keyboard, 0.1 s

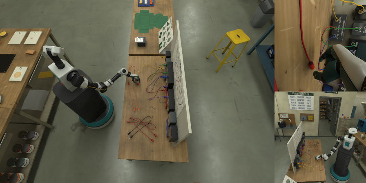R -70 1526 929, 36 64 -67, 88 0 48, 19, tips 15 23 124, 15 71 125, 6 43 74, -10 40 66, -22 39 59. Base. Camera 1562, -4 88 47, 100 5 0

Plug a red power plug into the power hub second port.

> f6 w1 x1
